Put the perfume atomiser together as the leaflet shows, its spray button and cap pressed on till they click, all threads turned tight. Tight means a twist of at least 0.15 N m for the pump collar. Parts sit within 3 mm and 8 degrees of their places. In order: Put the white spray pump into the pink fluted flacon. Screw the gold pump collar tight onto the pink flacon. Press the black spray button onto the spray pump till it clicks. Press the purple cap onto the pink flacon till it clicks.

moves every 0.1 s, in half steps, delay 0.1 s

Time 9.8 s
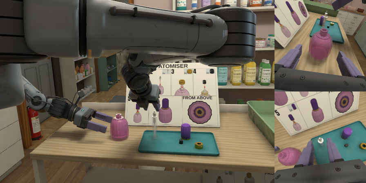C515 R514579468527569567593500463036e541513360 L472599480594531488487500401094e352527501

R512534533 L548522494
R508520522500500500500 L545522495e550518501
R504510508 L535514494
L522508497
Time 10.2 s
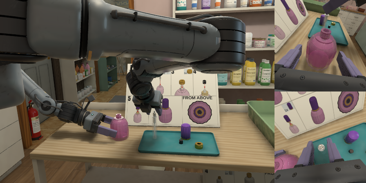C515 R517585474527569567593500463036e539516365 L482604478594531488487500401094e362532502

L508506499
R500500500
hold
R500500500500500500464 L500498500500500500460
L500500500500500500460
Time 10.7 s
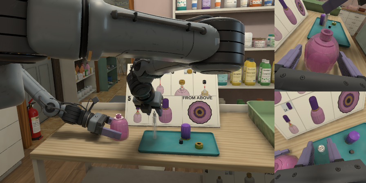C515 R517586475527569567593500463036e538517365 L485605478594531488487500401094e365533501

L500500500500500500460
hold
hold
hold
hold
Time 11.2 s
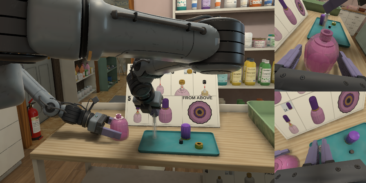C515 R517586475527569567593500463011e538517365 L485605478594531488487500401094e365533501

L500500500500500500460
L500500500500500500460
L500500500500500500490
L500500500500500500490
L500500500500500500490
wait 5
R500484500
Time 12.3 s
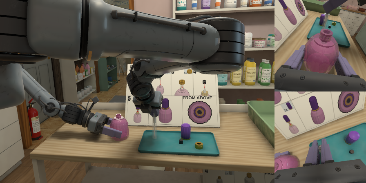C515 R517586475527569567593500463011e538517365 L485605478594531488487500401075e365533501

R500466500
R502444501
R502426501
R500418500
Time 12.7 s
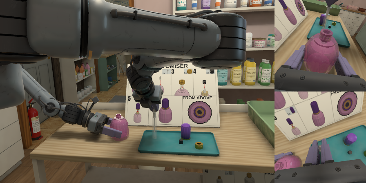C515 R517579475527569567593500463011e539513365 L485605478594531488487500401075e365533501

R500416500
R490418503500498500500e498450509
R475424506500494500500
R447434509497486500500
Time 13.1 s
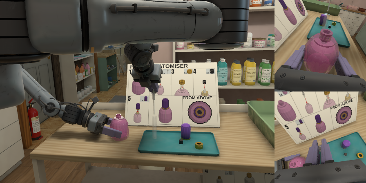C515 R516560475526569567593500464011e539504365 L485605478594531488487500401075e365533501

R420448514497480500500
R405478517500476500500
R400512518500474500500
R408542517500474500500
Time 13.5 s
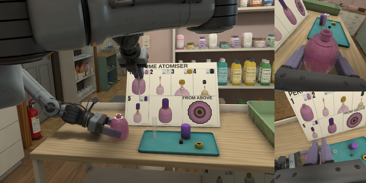C515 R500549478517570570597500477011e536498372 L485605478594531488487500401075e365533501

R425556515502476501500
R445548508502484501500
R466530504500490500500
R486514502
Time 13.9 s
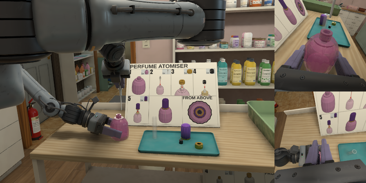C515 R483559480505570572600500494011e533505378 L485605478594531488487500401075e365533501

hold
hold
R500500500
R500502500
R500514500
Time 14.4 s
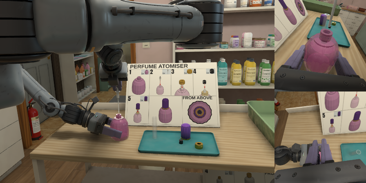C515 R481561481503570572600500496011e533506379 L485605478594531488487500401075e365533501

R500530500
R500548503
R500562503e500532497
R500562500e498532496
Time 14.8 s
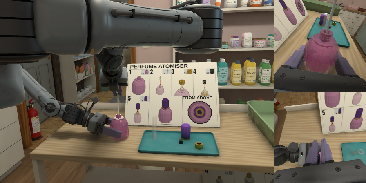C515 R481567481503570571600500496011e533510379 L485605478594531488487500401075e365533501

R500552500e501526496
R500540500
R500534500
R501538498
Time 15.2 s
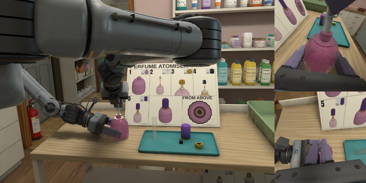C515 R481578481503569572600500496011e533515378 L485605478594531488487500401075e365533501

R501540498500500500525
R500512500
hold
hold
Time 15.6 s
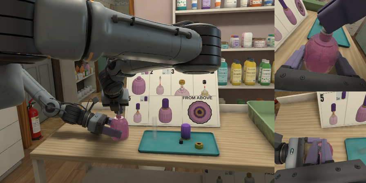C515 R481584481503569572600500496011e532519377 L485605478594531488487500401075e365533501

hold
hold
hold
hold
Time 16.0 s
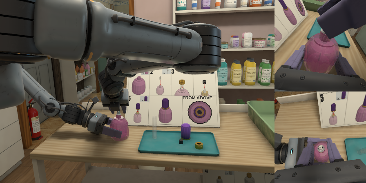C515 R481584481503569572600500496036e532519377 L485605478594531488487500401075e365533501

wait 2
R499490492500500500517
R501478483
R509466469497496498500
R522458459492490494500
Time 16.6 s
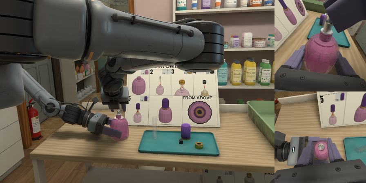C515 R481581478503569572600500496036e533517376 L485605478594531488487500401075e365533501

R552470460484478485500
R580486466474468477500
R593492469471462475500
R593494469471460475500
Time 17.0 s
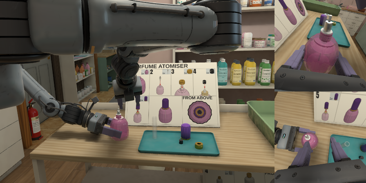C515 R495575470500579562598487516053e538508368 L485605478594531488487500401075e365533501

R594500467471460475500
R593506469473458476500
R593518469470456479500e498464499
R590530469471456482500
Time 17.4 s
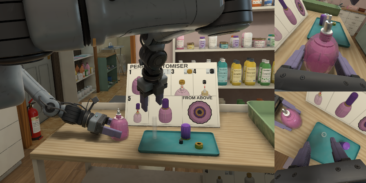C515 R516576463499590543584477550053e540499364 L485605478594531488487500401075e365533501

R586540471473456486500
R582548470473454489500
R582550470473454489500
R581550472473454489500
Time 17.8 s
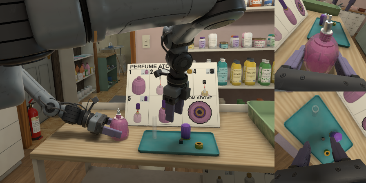C515 R535586456496597522558484580053e538495369 L485605478594531488487500401075e365533501

R577548474475456490500
R570544476478460493500
R553532481484470495500
R531520489489482494500
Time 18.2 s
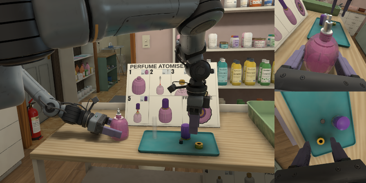C515 R551596450498600504529497596053e532497381 L485605478594531488487500401075e365533501

R515508494495492496500
hold
R503500500
hold
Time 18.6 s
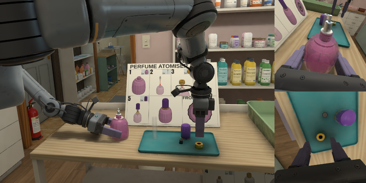C515 R554597449500600501524500597053e529498385 L485605478594531488487500401075e365533501

R499502502
R499514502
R500530500
R500546500
R499556502
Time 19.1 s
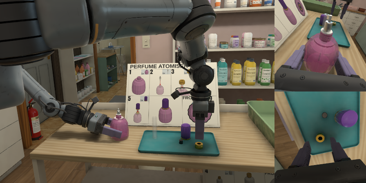C515 R554601449500600500524500597053e529501385 L485605478594531488487500401075e365533501

R499548502498500499500
R500532500
R502514501
hold
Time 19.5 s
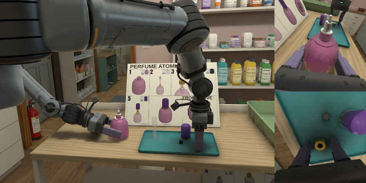C515 R554611450500600500524500597053e527507388 L485605478594531488487500401075e365533501

R500500500
R498500499500500500460
R500500500500500500460
R502500501500500500460
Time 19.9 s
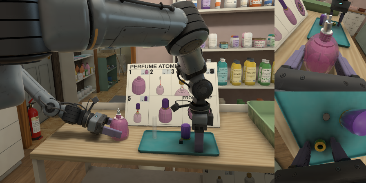C515 R554611450500600500524500597052e527508388 L485605478594531488487500401075e365533501

R500500500500500500460
R498500499500500500469
hold
hold
hold
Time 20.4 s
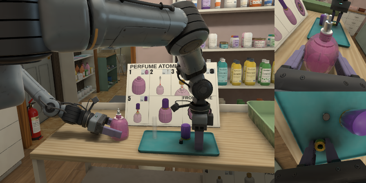C515 R554611450500600500524500597028e527508388 L485605478594531488487500401075e365533501

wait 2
R502486501
R499468502
R492448504500498500500
R478432508500496500500
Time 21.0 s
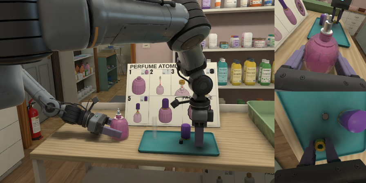C515 R553607450500600500524500597028e527505388 L485605478594531488487500401075e365533501

R452432519500492500500
R431440527499488502500
R421442529499486502500
R423442531500484500500
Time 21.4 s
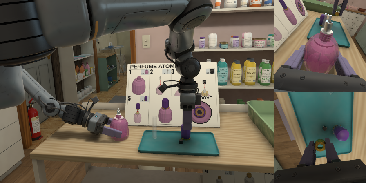C515 R542592454500600500517500599028e527495387 L485605478594531488487500401075e365533501

R421444532500484500500
R418446533499486502500
R417454531499486502500
R412462535500486500500e461466530
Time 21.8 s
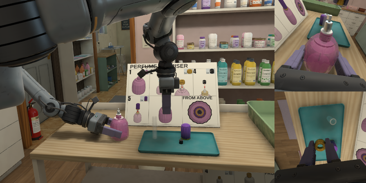C515 R524580462500600500505500600028e523487390 L485605478594531488487500401075e365533501

R410474536500486500500e453468537
R406484538499484502500e452484539
R406494538499484502500e451498540
R406500538500486500500e446498539
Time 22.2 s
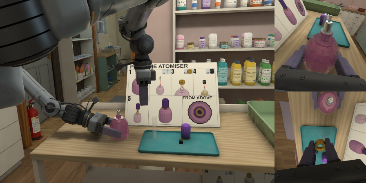C515 R503575470500600500493500600028e513481398 L485605478594531488487500401075e365533501

R409502535502486501500e448502538
R418502533502488501500
R440502524500492500500
R460502515500494500500
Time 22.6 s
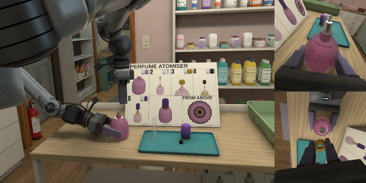C515 R484575477500600500483500599028e501481407 L485605478594531488487500401075e365533501

R482500506
R496500502
hold
hold
R500512500
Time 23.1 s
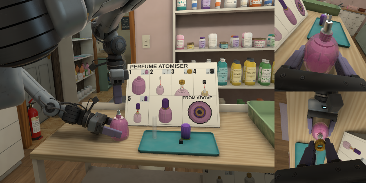C515 R481575479500600500482500598028e497482409 L485605478594531488487500401075e365533501

R500526500
R500540500
R500546500
R500538500
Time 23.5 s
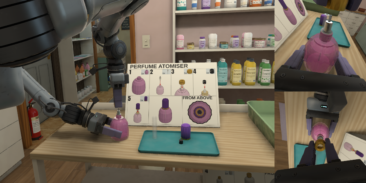C515 R481580479500600500482500598028e497485410 L485605478594531488487500401075e365533501

R500526500501502498500
R500516500500516500500
R500512500500528500500
R498510499500534500500
